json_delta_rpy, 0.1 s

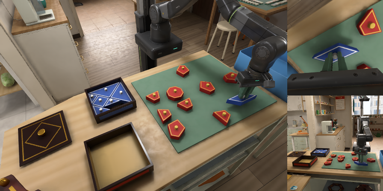R 780 -10 71, 0 0 -100, -40 -92 0, 13. Base. Camera 1046 -599 616, -64 28 -72, 45 89 -6

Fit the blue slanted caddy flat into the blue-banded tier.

{"arm": {"position": {"x": -3.0, "y": -5.4, "z": 11.9}, "grip": 0.00}}
